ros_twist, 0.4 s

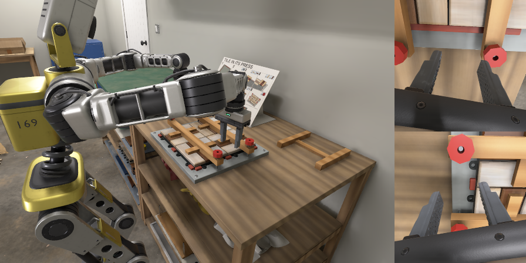R 501 -191 965, 0 0 -100, -35 94 0, 50. L 462 162 965, 0 0 -100, -100 7 0, 50. Base. Camera 93 -768 1364, 39 80 -46, 90 -43 2

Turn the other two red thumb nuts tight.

right_twist: {linear: {x: 0.057, y: 0.007, z: 0.000}, angular: {x: 0.00, y: 0.01, z: 1.63}}
right_gripper: {position: 0.050}
left_twist: {linear: {x: 0.054, y: 0.007, z: 0.000}, angular: {x: 0.00, y: 0.01, z: 2.04}}
left_gripper: {position: 0.050}
cmd_vel: {linear: {x: 0.000, y: 0.000}, angular: {z: 0.000}}
